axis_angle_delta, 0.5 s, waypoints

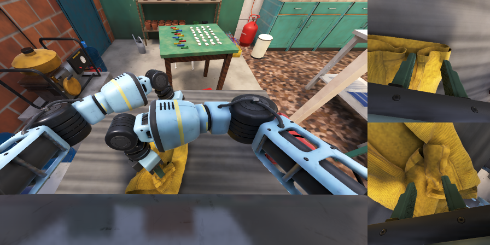R 313 98 46, -19 -24 -95, -61 -73 31, 42. L 582 18 34, -6 -41 -91, -11 -90 42, 42. Base. Head 0 54. Camera 193 0 504, 59 0 -81, 0 -100 0

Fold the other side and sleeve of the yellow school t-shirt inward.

right position: 0.8 1.0 0.9; rotation: -0.36 0.88 -0.32 0.2; gripper: 5.4
left position: 0.1 1.2 1.1; rotation: -0.23 -0.97 -0.11 0.2; gripper: 5.4
base: 0.0 0.0 0.0
head: 0.0 -0.1
